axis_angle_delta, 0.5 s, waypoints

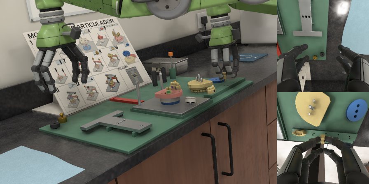R 386 -60 61, -8 -1 -100, 14 -99 0, 9, tips 19 -12 146, 18 13 146, -18 5 146, -18 -6 145. L 569 421 145, 0 0 -100, -2 100 0, 80, tips 18 48 147, 18 -48 147, -18 -48 147, -18 48 146. Base. Camera -199 929 327, 68 -68 -25, -72 -68 -13

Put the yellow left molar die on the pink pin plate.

right position: 4.1 17.7 4.5; rotation: 0.15 -0.85 0.51 0.9; gripper: 0.0; thumb: 0.0 0.6 -0.2; index: 0.0 -0.9 -0.4; middle: 0.0 -0.8 -0.4; ring: 0.0 0.8 -0.4
left position: 0.1 0.1 -0.1; gripper: 8.1; thumb: 0.0 -0.1 0.0; index: 0.0 0.0 0.0; ring: 0.0 0.0 0.0
base: 0.0 0.0 0.0
